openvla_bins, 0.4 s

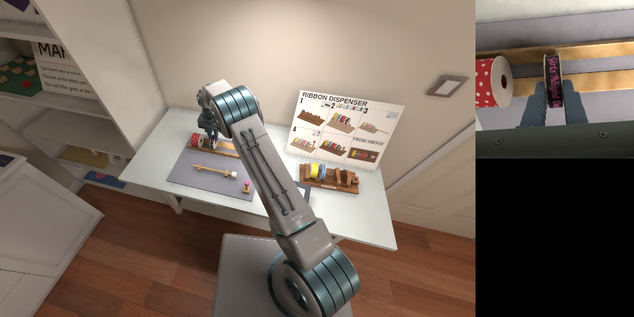R -116 -99 925, 0 60 80, 97 21 -15, 18. Base. Camera 1567, 0 -60 -80

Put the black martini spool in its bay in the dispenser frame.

145 98 78 128 128 128 0 128 128 128
